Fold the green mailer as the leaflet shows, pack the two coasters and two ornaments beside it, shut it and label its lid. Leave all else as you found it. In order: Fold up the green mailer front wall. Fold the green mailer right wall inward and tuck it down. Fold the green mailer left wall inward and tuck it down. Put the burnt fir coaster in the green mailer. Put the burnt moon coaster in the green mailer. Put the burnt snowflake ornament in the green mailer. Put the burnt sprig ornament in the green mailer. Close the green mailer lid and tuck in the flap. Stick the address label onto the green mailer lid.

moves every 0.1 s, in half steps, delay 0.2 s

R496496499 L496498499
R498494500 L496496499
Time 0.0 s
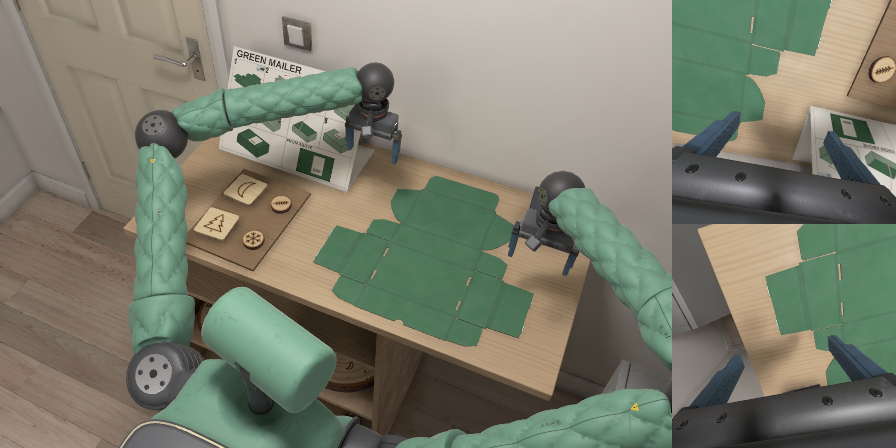C548 R605788471500600500411500545110e621711347 L517780553500600500411500545110e393744532

R498490500e502494517 L498490500e511498505
R496482499e502484517 L499480498e511490505
R497474497e502476517 L497474497e509482504
R497466497e502470517 L497468497e509476504
R498460500e502464519 L496462499e511470505
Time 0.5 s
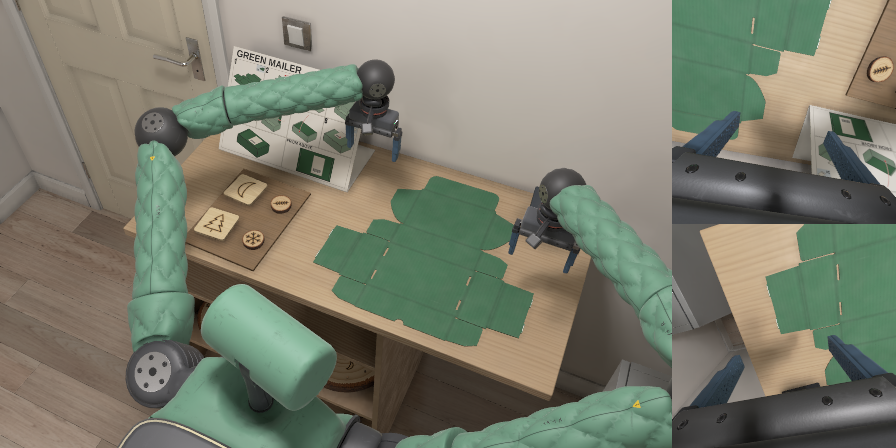C548 R605785471500600500411500545110e621708347 L517776553500600500411500545110e393741532

R498454500e500458518 L498454500e512466503
R496450499e500458516 L498450500e512464503
R496446499e500458516 L496446499e512462503
R498446500e500456516 L496448499e512462503
R497454497e500458516 L497456497e512466503
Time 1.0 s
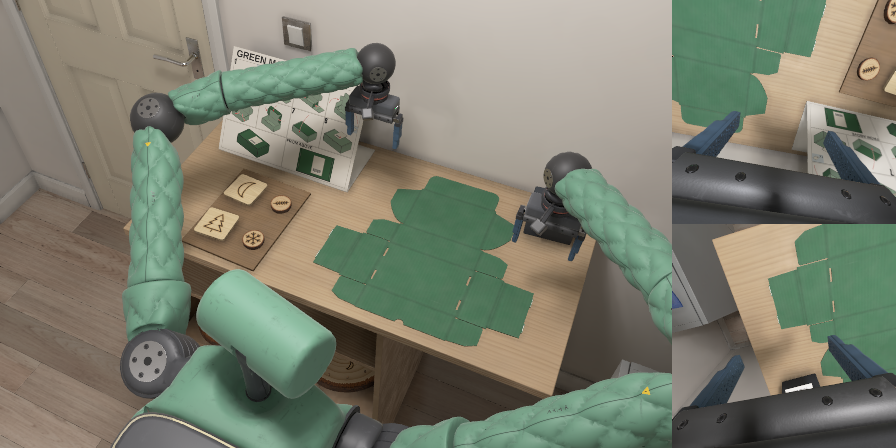C548 R605772472500600500411500545110e621697347 L517764553500600500411500545110e393730532

R497456497e502460517 L498458500e511466505
R498458500e502460519 L498458500e511466505
R498456500e502460519 L496456499e512466503
R496456499e502460519 L496458499e510466502
R497456497e502460517 L496456499e511466505
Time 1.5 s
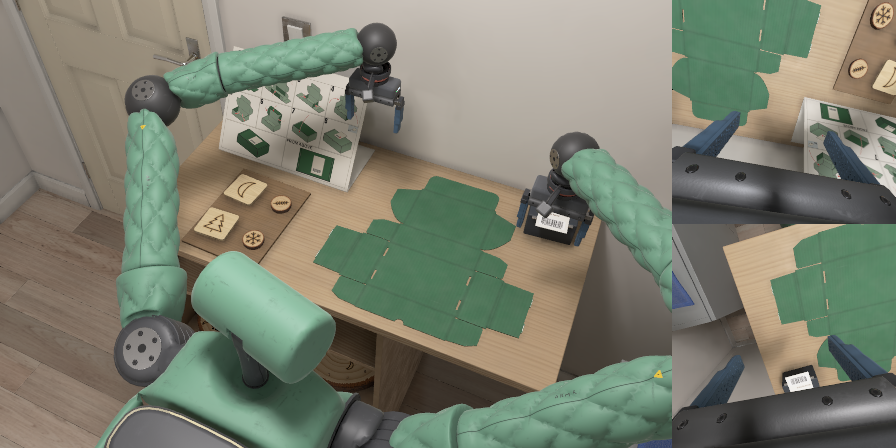C548 R605761472500600500410500545110e621685347 L517752553500600500411500545110e393718532

R497458497e502460519 L497458497e511466505
R496454499e502458519 L497454497e512464503
R496454499e502460519 L496456499e511466505
R498458500e502460519 L496458499e511468505
R498456500e502460519 L498458500e514466503
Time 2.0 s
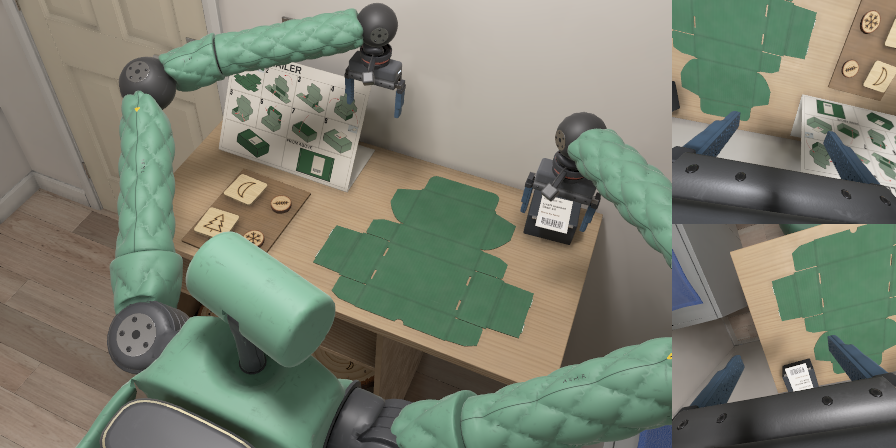C548 R605749471500600500411500545110e621674346 L517741553500600500411500545110e393707532

R496456499e502460519 L498458500e514466503
R497456497e502460519 L496458499e511466505
R497456497e502458519 L497456497e511466505
R496452499e502458519 L497452497e512464503
R496456499e501460521 L496456499e514466503
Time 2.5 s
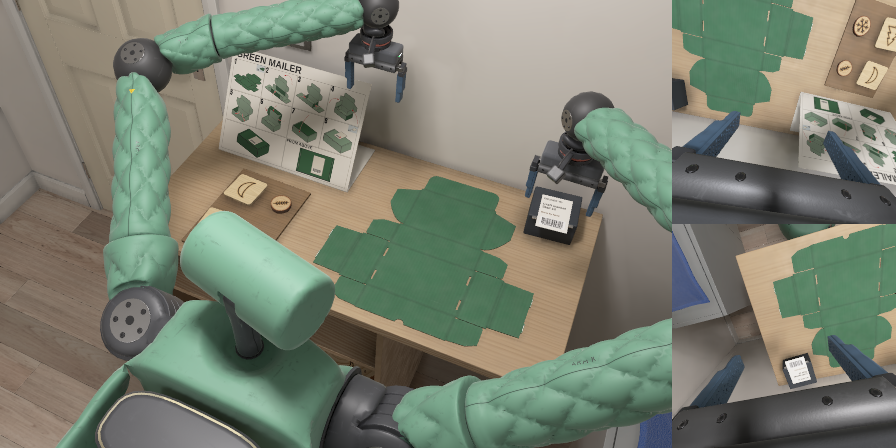C548 R605738471500600500411500545110e621663346 L517730553500600500411500545110e393696532

R496460499e501462521 L496460499e511468505
R496458499e502460519 L496460499e513468505
R496454499e502460519 L496456499e513466505
R497454497e502460519 L496456499e514464503
R497458497e502460519 L497458497e514466503
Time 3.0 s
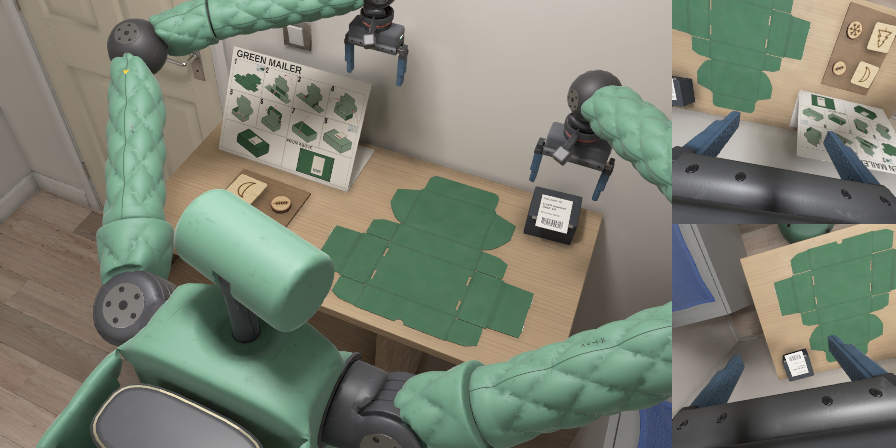C548 R605727472500600500411500545110e621651346 L517719553500600500411500545110e393684532

R497458497e501460521 L497458497e513468505
R496456499e501458521 L496456499e513466505
R498454500e501458521 L496456499e514464503
R496456499e501460521 L496458499e514466503
R496456499e501460521 L496456499e513468505
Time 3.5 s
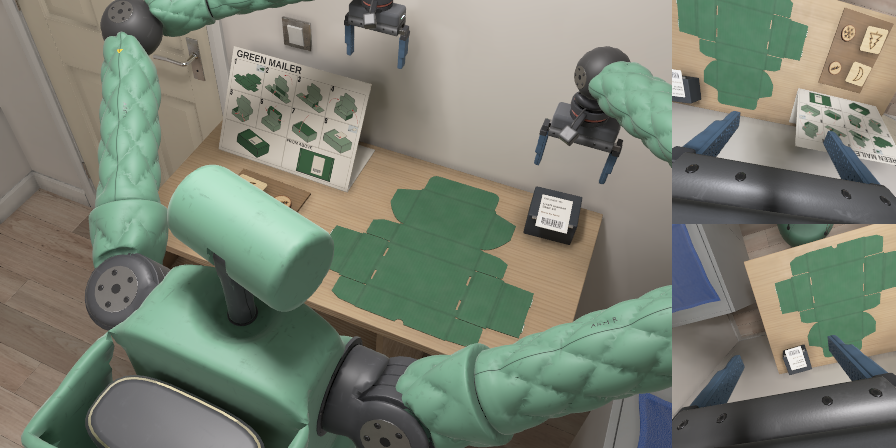C548 R605716471500600500411500545110e621640346 L517708553500600500411500545110e393673532

R496458499e503460521 L497458497e513466505
R497462497e503460521 L497464497e513468505
R497468497e503464521 L496470499e513472505
R496476499e503474521 L496476499e513482505
R496484499e503486521 L496484499e513492505
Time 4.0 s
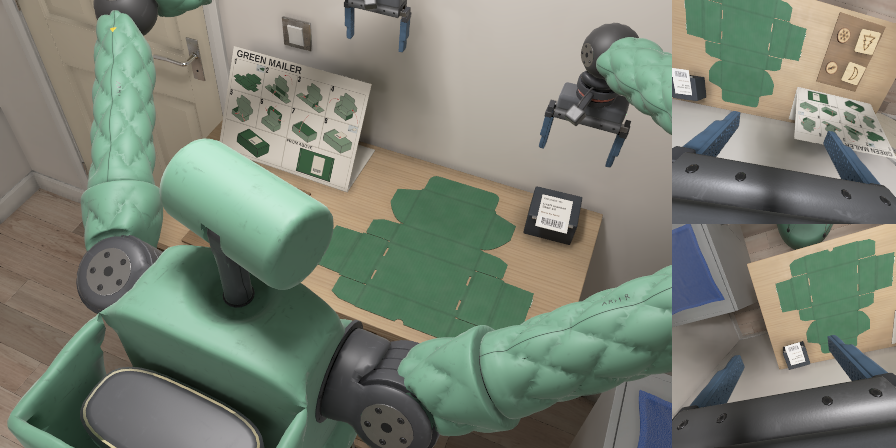C548 R605706471500600500411500545110e621629346 L517698553500600500411500545110e393663532

L496492499
hold
hold
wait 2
B499500500
B493502500
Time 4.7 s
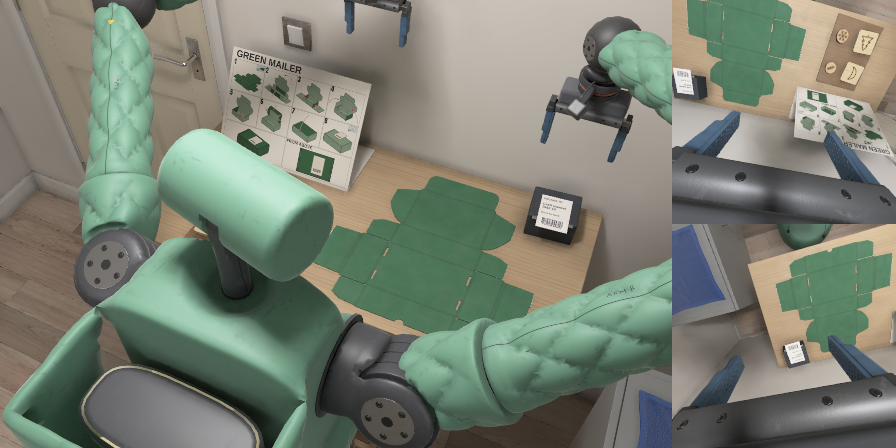C548 R605705471500600500411500545110e621628346 L517696553500600500411500545110e393661532

B482505501
B470508501
L486488488 B459510501
B450512502
B442514504
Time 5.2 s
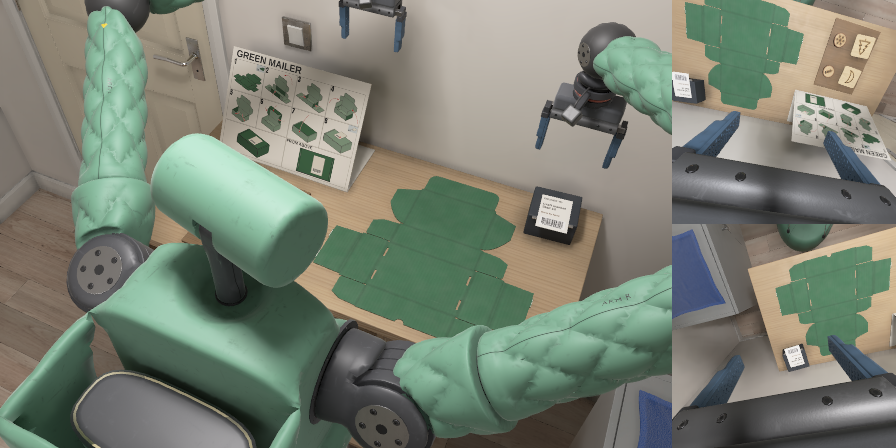C548 R599705465499600500411500545110e612627336 L511697546499600500411500545110e383660522

B439516502
B440516501
B444515501
B450513501
B459511501
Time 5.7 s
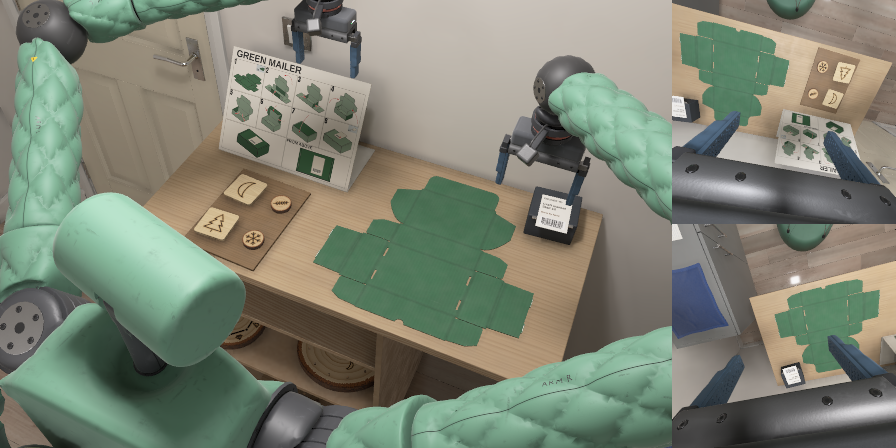C548 R575704440500600500410500544110e592628314 L486695520500600500410500544110e362661497

B469508501
B481505501
hold
hold
hold
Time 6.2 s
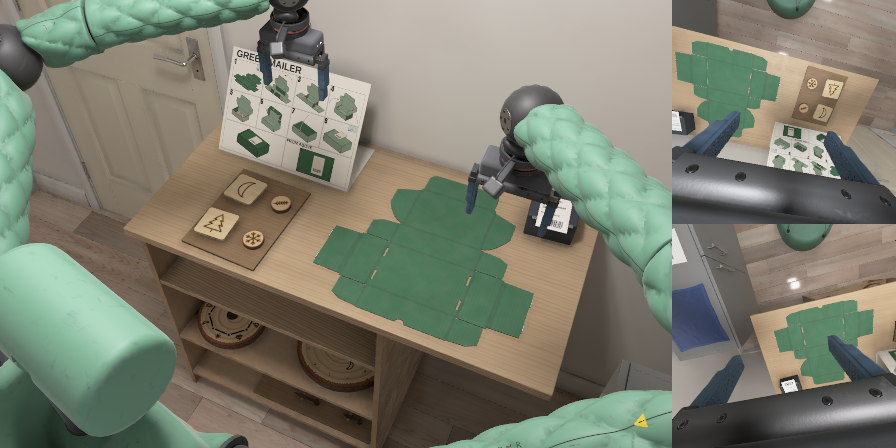C548 R563704427500600500410500543110e582628304 L474696508500600500410500543110e352661486

hold
hold
hold
hold
hold
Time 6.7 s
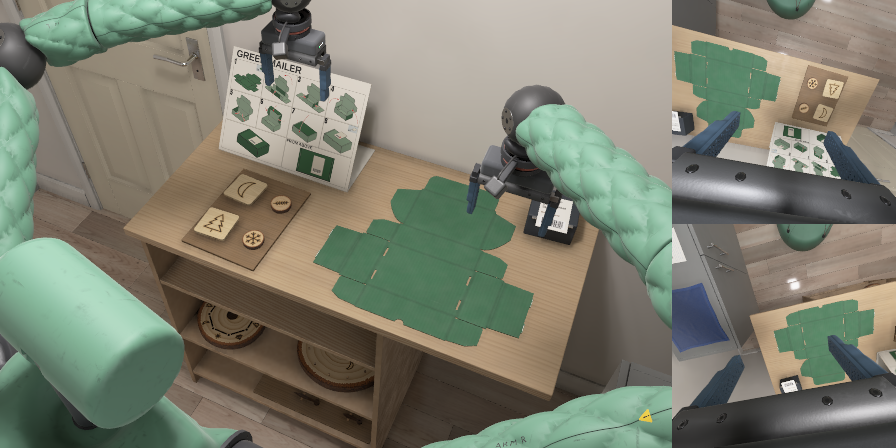C548 R565705428500600500410500543110e582628303 L475696508500600500410500544110e351661486

hold
hold
R498498500 L498498500
L495498497
L493504494502502500500
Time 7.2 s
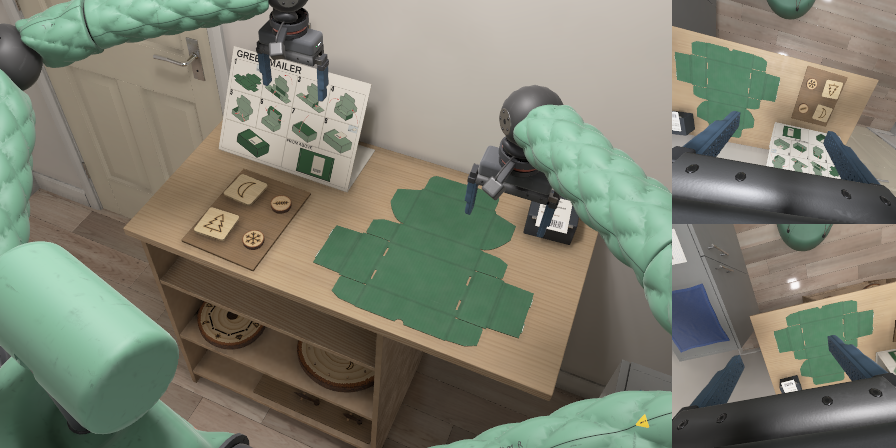C548 R564705428500600500410500543110e582628303 L475696509500600500410500543110e352661486

L495514497502504500500
L498526501504506501500
L501536504506508501500e517532514
L503544503506510501500e519540517
L504552501506510501500e517540516
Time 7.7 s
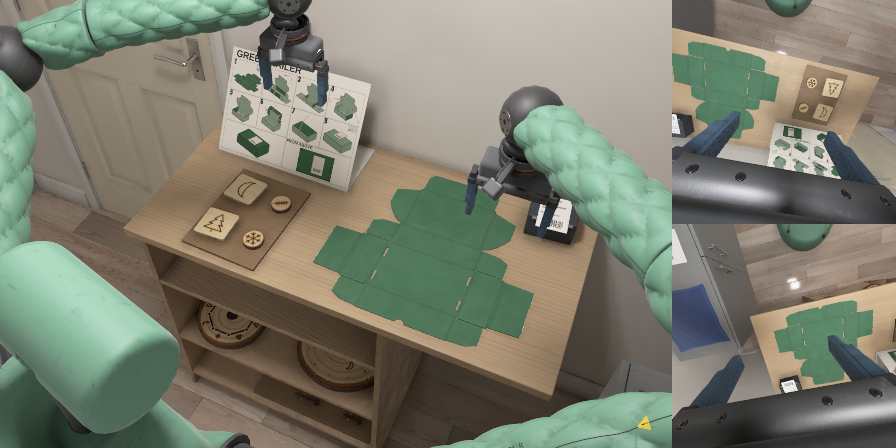C548 R564704428500600500410500543110e582628303 L475701508499600502412498547110e352664487

L504556501508512502500e514546518
L502564499508514502500e516550518
L501570496508516502500e516556518
L501576494510518502500e516560518
L504580493512520503500e516566518
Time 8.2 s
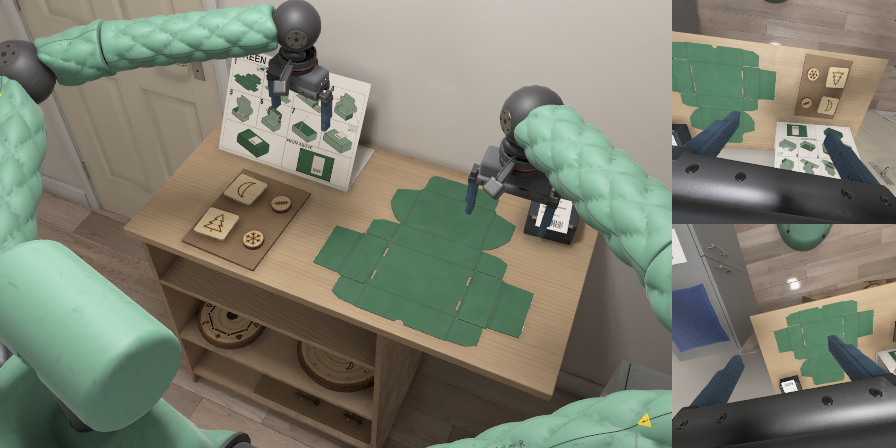C548 R564705428500600500410500543110e582628303 L477717509497600509418493556110e353675491

L506582491512522501500e514572518
L505588487510524500500e510578517
L504584483510524500500e513574513
L505586479512524501500e512576511
L506586475513526499500e506584510
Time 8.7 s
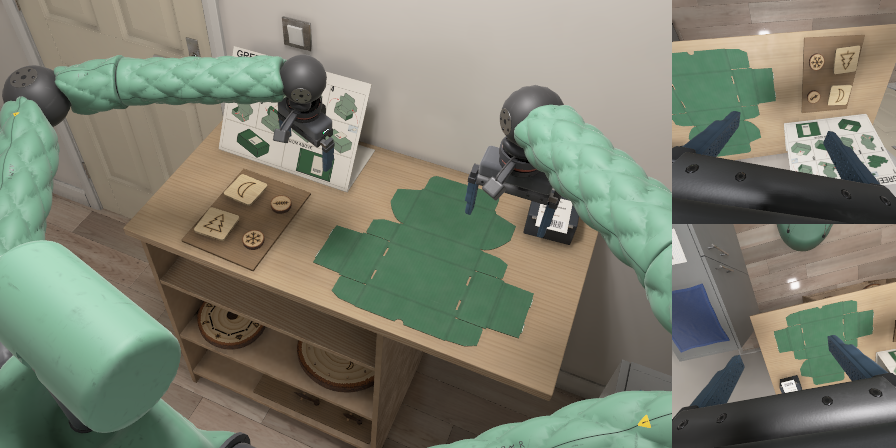C548 R564704428500600500410500543110e582627303 L479741507498598520431485571110e353693495

L505584470513528497500e502584507
L506580466513528497500e503586505
L507578461513528497500e506588501
L506574458514528495500e500582498
L505572454514530495500e495590495
